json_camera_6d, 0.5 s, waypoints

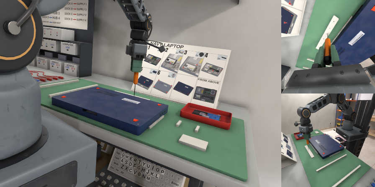R -21 -106 801, -12 95 28, 24 30 -93, 18. Base. Camera 257, 12 -96 -27
{"arm": {"position": [-0.021, -0.106, 0.801], "rotation": [0.965, 0.044, 0.259, 0.235, 0.297, -0.925], "gripper": 0.018}, "base": [0.000, 0.000, 0.000]}

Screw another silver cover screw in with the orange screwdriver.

{"arm": {"position": [-0.024, -0.107, 0.803], "rotation": [0.965, 0.044, 0.260, 0.236, 0.297, -0.925], "gripper": 0.008}, "base": [0.000, 0.000, 0.000]}
